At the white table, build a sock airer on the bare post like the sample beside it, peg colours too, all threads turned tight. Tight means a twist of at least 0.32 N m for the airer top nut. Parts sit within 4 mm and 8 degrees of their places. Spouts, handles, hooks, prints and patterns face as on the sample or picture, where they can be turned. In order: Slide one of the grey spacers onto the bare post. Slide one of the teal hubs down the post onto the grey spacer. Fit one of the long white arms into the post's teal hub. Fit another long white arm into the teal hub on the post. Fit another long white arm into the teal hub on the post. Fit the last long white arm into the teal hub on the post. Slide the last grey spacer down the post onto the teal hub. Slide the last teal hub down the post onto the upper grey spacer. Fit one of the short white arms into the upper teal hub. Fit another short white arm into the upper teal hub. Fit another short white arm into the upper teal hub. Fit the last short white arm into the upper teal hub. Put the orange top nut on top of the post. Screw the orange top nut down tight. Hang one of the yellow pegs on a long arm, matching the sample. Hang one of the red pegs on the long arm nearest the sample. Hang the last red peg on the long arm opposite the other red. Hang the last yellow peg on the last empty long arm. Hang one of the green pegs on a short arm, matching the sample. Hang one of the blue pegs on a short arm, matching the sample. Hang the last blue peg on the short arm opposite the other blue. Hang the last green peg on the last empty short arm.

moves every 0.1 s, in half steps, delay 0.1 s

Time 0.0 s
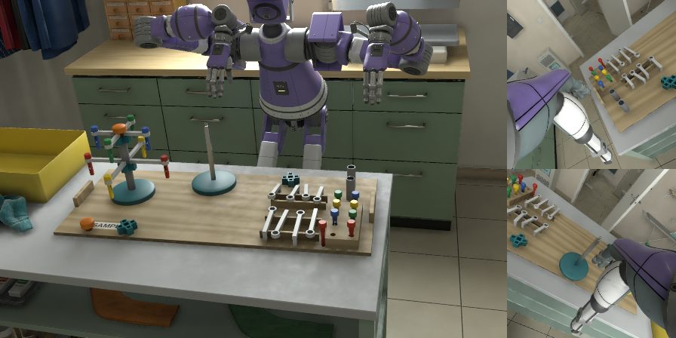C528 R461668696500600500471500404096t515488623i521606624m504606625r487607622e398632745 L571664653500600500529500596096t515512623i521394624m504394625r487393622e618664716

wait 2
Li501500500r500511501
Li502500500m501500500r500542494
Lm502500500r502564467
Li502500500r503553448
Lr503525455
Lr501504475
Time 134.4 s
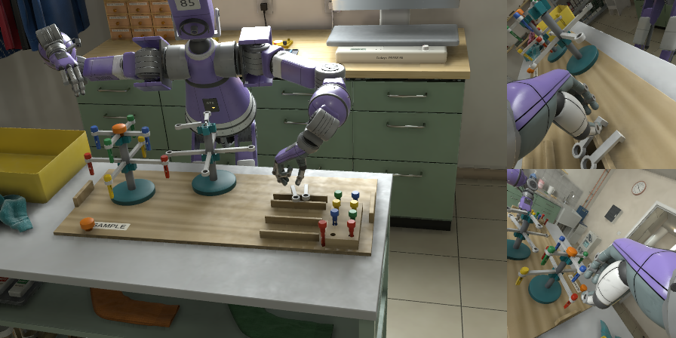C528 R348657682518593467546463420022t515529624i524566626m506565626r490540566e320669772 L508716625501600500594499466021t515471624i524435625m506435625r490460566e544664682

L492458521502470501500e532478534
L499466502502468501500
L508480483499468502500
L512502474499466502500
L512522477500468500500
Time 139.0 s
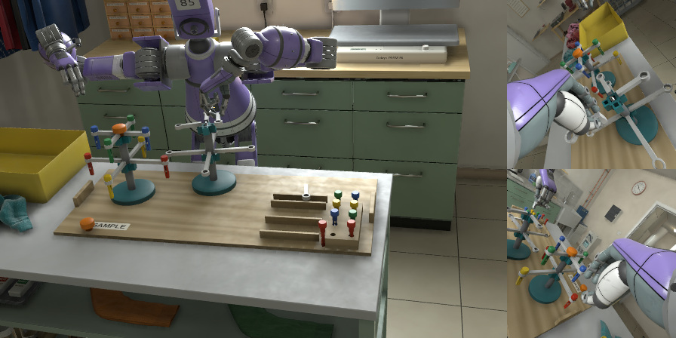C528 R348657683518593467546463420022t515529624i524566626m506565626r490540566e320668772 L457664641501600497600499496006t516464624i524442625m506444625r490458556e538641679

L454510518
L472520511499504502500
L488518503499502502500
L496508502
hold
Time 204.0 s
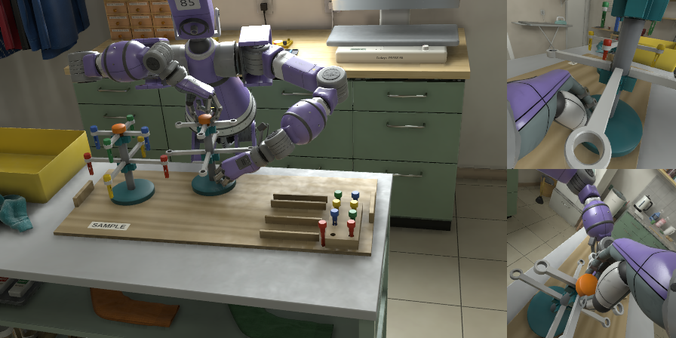C528 R449673649501600500599499490034t514521624i524571625m506570625r490541557e359637681 L457721644454574549581512557003t515462625i523444625m507444625r490460566e547670685

R501500498t501503500i500499500m500499500
R501498498500500503500t500499500i500501500m500501500r500499501
Rt500499500i500501500 Lm499494503
R501500498500500500500t501508499i500497500m501498500r500498509
R500502497t502520496i499492499m500492498r500500506
R500504497t503524494i499490498m500490497r500501501
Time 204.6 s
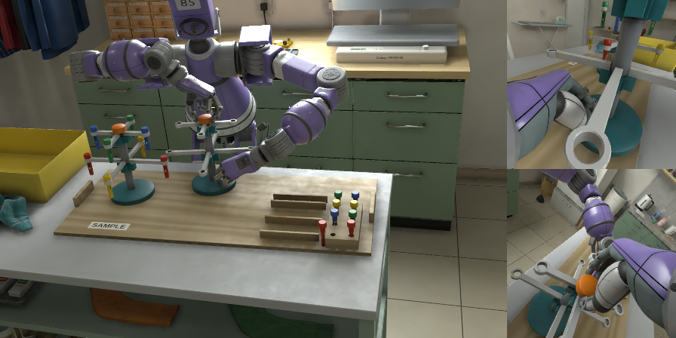C528 R449672649500600500599500490037t514519624i524571625m506570625r490540559e359637680 L457721644454574549581512557004t515462625i523444625m507443625r490460566e547670685

Rt503527493i498488497m500488496r500500497
Rt504530491i498486496m500486495r500500497
Rt504534488i498484495m499484494r500500497 Lm499494504
R501502498500506500500t505538486i498482495m499483493
R501502498502540501500t505542483i498480494m499481492r500501497
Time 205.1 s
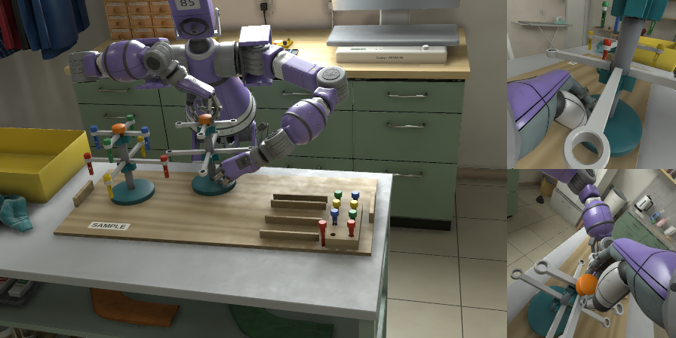C528 R449672649500600500599500490032t514522624i524570625m506569625r490541560e359637681 L457721644454574549581512557004t515462625i523444625m506443625r490460566e547670685

R501502498502578501500t506543481i497479493m500480491
R501502498500598500500e499420539
R501502498498602499500r500501499
R502502497498576499500e527430527
R502502497498540499500 Lm499494505
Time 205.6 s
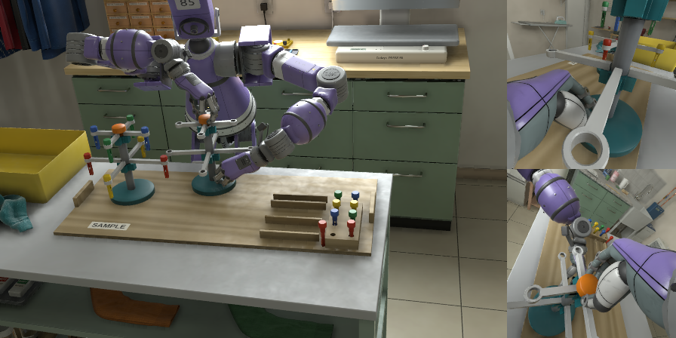C528 R449672650500600500574500433031t513523624i524569625m506569625r490542557e359623687 L457721644454574549581512557004t515462625i523444625m506444625r490460566e547669685

hold
hold
R501502496502506501500
R502502497502542501500e522506484
R502502497502580501500e541514468 Lm499493504
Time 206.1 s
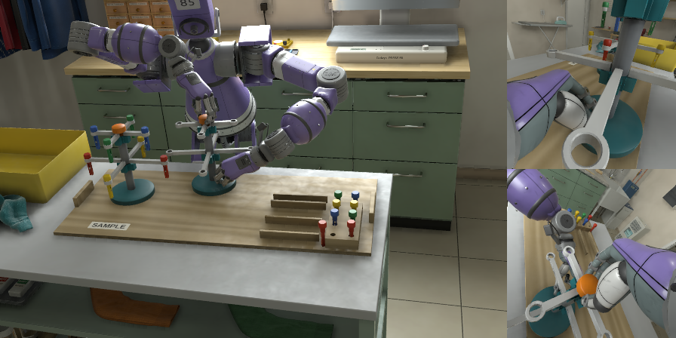C528 R449672650500600500560500420031t512523624i524569625m506569625r490543556e361618689 L457721644454574549581512557003t515462625i523444625m506444625r490460566e547669685

R502502497498566499500
R502502497498530499500e520506487
R501502496500506500500t509543481r500501499 Lm499493504
R501502496
Rt507535488i498483495m500484494 Lm500492504
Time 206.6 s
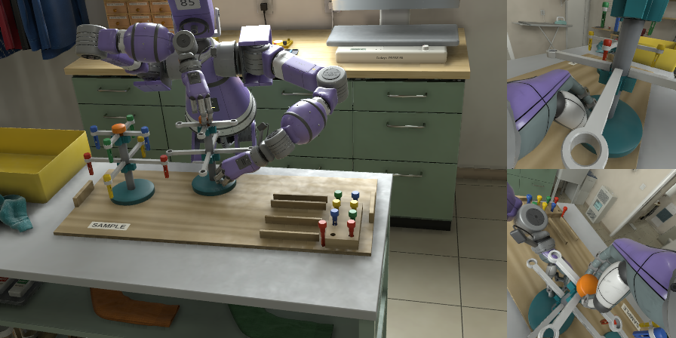C528 R449672650501600500525499403031t512523624i524569625m506569625r490543556e367620685 L457721644454574549581513557003t515462625i523444625m506444625r490460566e547669685

Rt502514497i499493499m500494498r500499500
Rt499500500i500501500m500501500r500499501
Rt499499500
Rt499499500i500502500m500502500
Rt500499500i500502500m500502500
Rt500496499i500505500m500505500r500500501
Rt502494499i500507500m500508500r500499505
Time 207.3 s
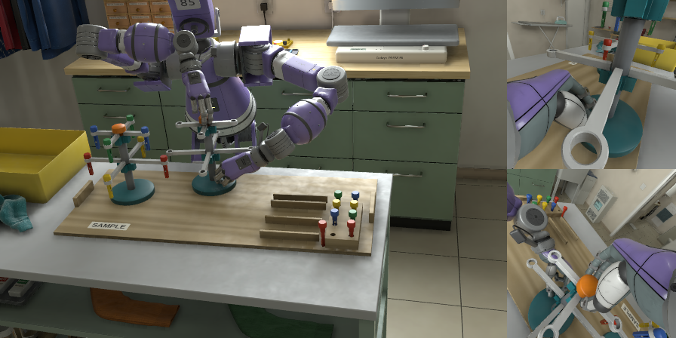C528 R449672649500600500525500403037t512519624i524572625m506571625r490542556e367620685 L457721644454574549581512557004t515462625i523444625m506444625r490460566e547669685

Rt502496500i500504500m500505500r500498506
Rt502499500r500498507 Lm499492504
Rt501502501r500499505
Rm501499500
Rr500500502
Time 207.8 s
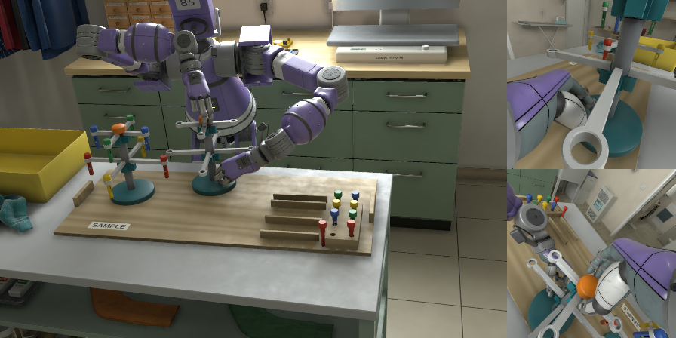C528 R449673649500600500525500403047t514515624i524577625m506578625r490540564e367620685 L457721644454574549581512557004t515462625i523444625m506443625r490460566e547669685

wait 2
R501500498
R502498497500494500500
R502498497502460501500
R500500497502420501500
R497502498500400500500
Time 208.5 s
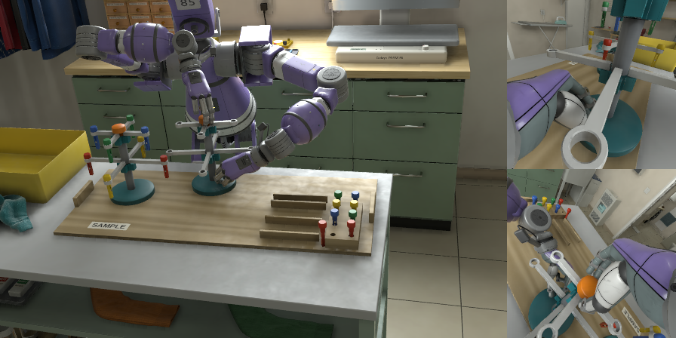C528 R449672649500600500535500406045t514517625i524577625m507577625r490540566e365621685 L457721644454574549581513557004t515462625i523444625m506443625r490460566e547669685

R498502496501396498500e461568489
R501502496501394498500
R501502496500396500500 Lm500493505
R500502497500394500500
R500502497500394500500e549546464
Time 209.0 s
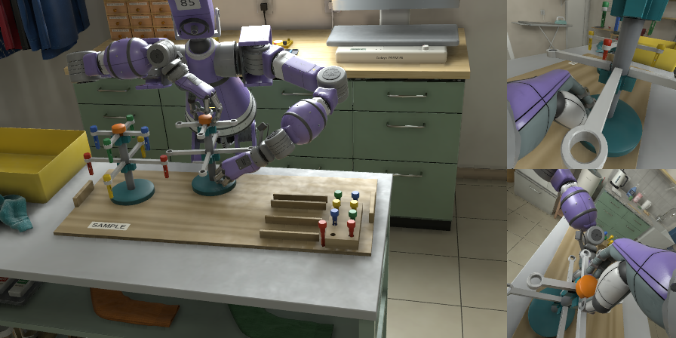C528 R449672649499600500596501471045t514517625i524577625m507577625r490540566e358639680 L457721644454574549581512557004t515462625i523444625m506443625r490460566e547669685

R500502497500394500500
R501502498500396500500
R501504498500394500500 Lm499493504
R502502497500394500500t501503500i500497500m500498500e602498476
R501502496499394502500t501505500i500495500m500495500e604474488 Le498508499
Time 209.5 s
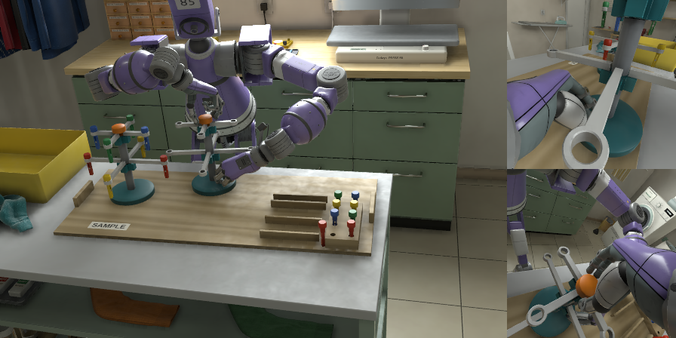C528 R449672649500600500580500560045t514517625i524577625m507577625r490540566e376648671 L457721644454574549581512557004t515462625i523444625m507444625r490460566e547669685

R500502497499400502500e598458498
R501500498499438502500t500505500i500495500m500496500
R500502497499482502500t500508498m500497499 Lm499493504
R498504496499534502500t501525493i499489498m499490497r500500497e466492502
R498502496499574502500t503538486i498482495m499484494
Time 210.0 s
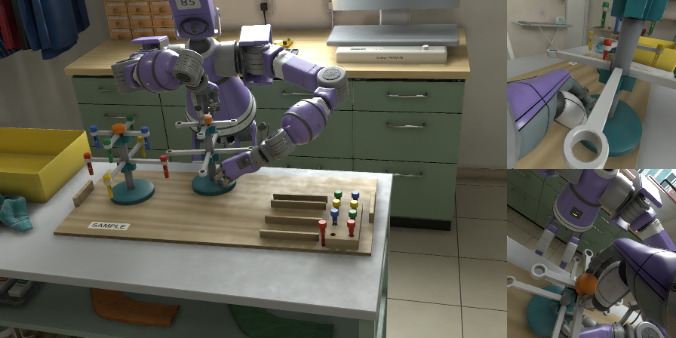C528 R449672649501600501528499596036t516521625i524572626m507571625r490540566e394643670 L457721644454574549581513557004t515462625i523444625m506443625r490460566e547669685

R498502499499596502500t504534488m499486495r500500497
R498502499500598500500t504531489m500486495r500500497
R501500498500600500500t504527492i498486497m500488497r500500497 Lm499493504
R501500498500598500500t504522494i498488497m500491497
R501502498501596498500t504516496i498491498m500494498r500500497
